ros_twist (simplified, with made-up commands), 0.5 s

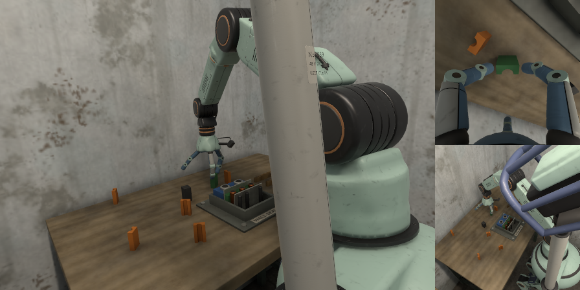R 556 -135 57, -1 0 -100, -6 100 0, 106, tips 0 -35 146, 31 18 146, -97 56 127. Base. Camera -226 421 397, 77 -59 -24, -62 -78 -6

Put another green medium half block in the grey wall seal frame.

twist: {linear: {x: 0.000, y: -0.001, z: -0.010}, angular: {x: 0.00, y: 0.00, z: 0.00}}
gripper: {position: 0.099}
thumb: {thumb_x: 0.000, thumb_y: 0.012, thumb_z: 0.000}
index: {index_x: -0.010, index_y: -0.007, index_z: 0.002}
middle: {middle_x: 0.000, middle_y: 0.000, middle_z: 0.000}
cmd_vel: {linear: {x: 0.000, y: 0.000}, angular: {z: 0.000}}
